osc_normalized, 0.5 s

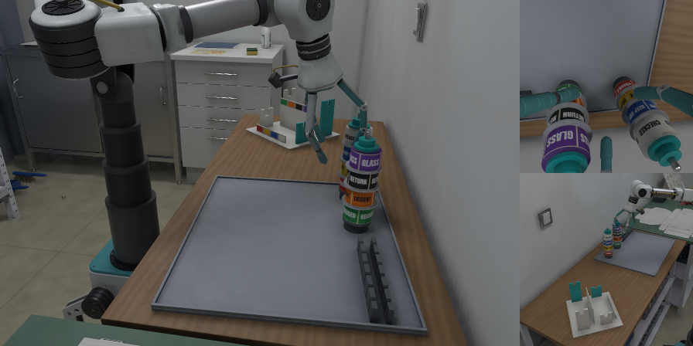R 636 -300 170, 24 23 -94, 41 85 32, 75, tips 0 -44 199, 38 22 199, -38 22 199. Base. Camera 604 -1086 466, -14 90 -42, 99 16 1

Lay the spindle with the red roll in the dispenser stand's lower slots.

[-0.072, 0.169, -0.380, 0.401, -0.216, -0.624, 0.14, 0.000, 0.000, 0.000, 0.000, 0.000, 0.000, 0.000, 0.000, 0.000, 0.000, 0.000, 0.000]
